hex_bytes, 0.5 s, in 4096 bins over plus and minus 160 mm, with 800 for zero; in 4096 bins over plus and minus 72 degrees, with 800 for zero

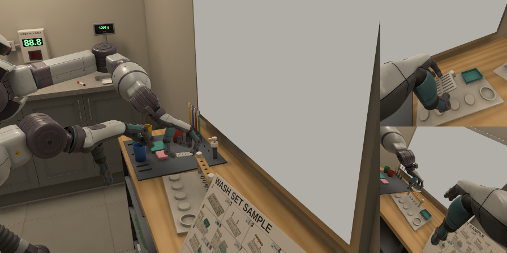R -190 414 846, 34 89 31, 67 -46 58, 119, tips 21 -14 152, 30 130 154, 6 130 154. L -59 581 1204, 7 94 -32, -97 -1 -24, 34, tips 23 -21 140, 23 -95 142, 9 -56 78. Base. Camera 762, -2 36 93, 100 5 0

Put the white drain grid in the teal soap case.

800800800800800800000800800800800800800800800800D0A565A2C7F08DA825D64800800800800800800800800800800800800
